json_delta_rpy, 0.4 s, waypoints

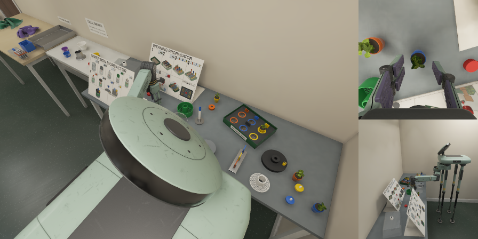R 606 512 885, 0 0 -100, 33 94 0, 56. Base. Camera 17 -138 1736, 49 39 -78, 57 -82 -5

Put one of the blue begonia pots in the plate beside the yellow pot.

{"arm": {"position": {"x": 0.6, "y": 0.1, "z": -39.5}, "rotation": {"roll": 0.0, "pitch": -0.1, "yaw": 0.0}}, "base": {"forward": 0.0, "left": 0.2, "turn_left": 0.0}}
